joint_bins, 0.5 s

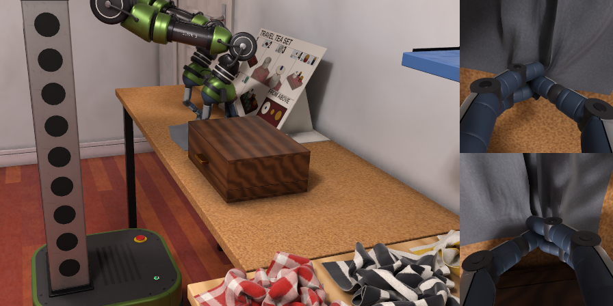R joints 24 -12 91 -12 -113 -27, 293 -325 821, 8 7 -99, 100 0 8, 0, tips 0 0 141, 12 -2 146, -12 9 143. L joints -53 12 64 30 -96 49, 296 -148 822, 8 -7 -99, -100 -1 -8, 0, tips 0 4 141, 12 -2 147, -12 -9 142. Torso joints 781. Base. Camera -164 -1586 1263, 34 87 -35, 94 -35 3

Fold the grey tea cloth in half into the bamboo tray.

128 127 129 128 128 128 0 128 128 128 128 132 128 128 125 129 127 128 129 127 127 129 0 128 128 128 128 128 128 128 128 128 128 128 128 128
